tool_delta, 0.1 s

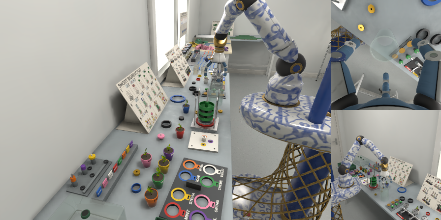R 309 407 1171, -1 100 0, 5 0 100, 125, tips 0 -70 146, 61 35 146, -61 35 147. Base. Camera 602, -1 48 88, 100 2 0

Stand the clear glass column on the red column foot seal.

R498507503500500502499t500500500i500500500m500500500 B500500500
